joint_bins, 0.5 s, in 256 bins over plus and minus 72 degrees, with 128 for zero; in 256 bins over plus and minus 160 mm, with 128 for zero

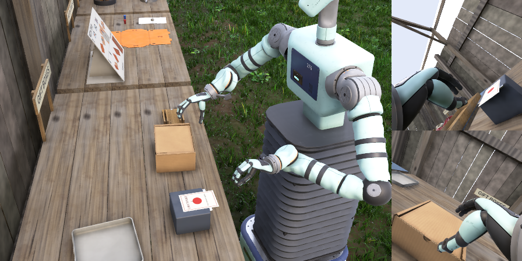R joints 32 38 -37 128 30 -94 103, 490 -118 149, 39 27 -88, 92 -19 35, 72, tips 13 -3 104, 18 81 105, 4 81 105. L joints 10 50 -44 129 -31 -87 114, 452 256 133, 80 20 -56, -54 -14 -83, 17, tips 12 -25 105, 18 -54 105, 3 -54 105. Torso joints 259. Base. Camera 904 1166 1008, -27 -78 -56, -95 32 1

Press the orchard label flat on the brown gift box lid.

131 138 127 124 132 147 116 190 128 132 128 128 122 128 128 124 128 132 124 126 116 124 133 132 53 128 128 128 128 128 128 128 128 128 128 128 128 128
